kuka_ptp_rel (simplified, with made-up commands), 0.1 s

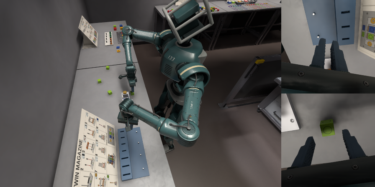R joints 99 30 -126 118 -98 58 84, 353 -115 73, 0 0 -100, 7 -100 0, 54. L joints 85 65 -90 111 86 -87 -64, 422 302 172, 0 2 -100, 94 -34 -1, 12. Torso joints 496. Base. Camera 423 713 919, -12 -66 -74, -98 19 -1

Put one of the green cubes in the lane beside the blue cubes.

R: PTP_REL {A1 -0.46, A2 -0.02, A3 -0.12, A4 -0.15, A5 -0.74, A6 -0.32, A7 1.01}
